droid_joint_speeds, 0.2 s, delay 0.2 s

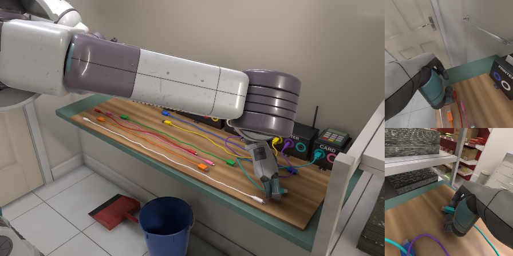R joints 81 53 -106 87 -114 101 17, 577 -513 12, 18 -33 -93, -85 -52 2, 11, tips 25 36 133, 26 81 135, 9 54 92. L joints 109 50 -128 122 -123 96 -2, 558 330 149, 28 4 -96, 9 -100 -2, 11, tips 24 -36 133, 26 -81 135, 8 -54 93. Torso joints 557. Base. Camera -223 -839 730, 66 55 -51, 64 -77 0

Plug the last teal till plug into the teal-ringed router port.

[0.00, 0.00, 0.00, 0.01, 0.00, 0.00, 0.01, 0.90, 0.000, 0.000, 0.000, 0.000, 0.000, 0.000, 0.000, 0.000, 0.000, 0.00, 0.00, 0.00, 0.00, 0.00, 0.00, 0.00, 0.91, 0.000, 0.000, 0.000, 0.000, 0.000, 0.000, 0.000, 0.000, 0.000, 0.000, 0.000, 0.000, 0.00]
